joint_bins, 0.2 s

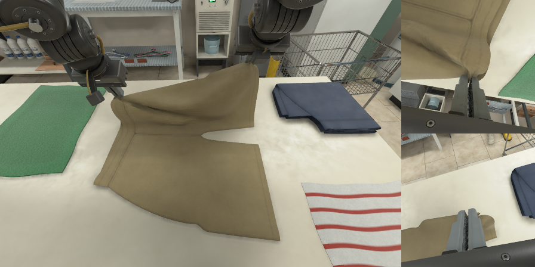R joints 131 23 -114 110 -71 -9 1, 618 -185 1103, 67 -7 -74, -10 -99 0, 4. L joints 121 28 -112 106 -67 -1 162, 606 192 1021, 45 -5 -89, 10 99 -1, 4. Torso joints 657. Base. Head -5 48. Camera 129 -7 1351, 67 -6 -74, -9 -100 0

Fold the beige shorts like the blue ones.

142 127 124 152 128 132 151 13 132 133 130 148 125 123 142 13 128 128 128 128 128 128
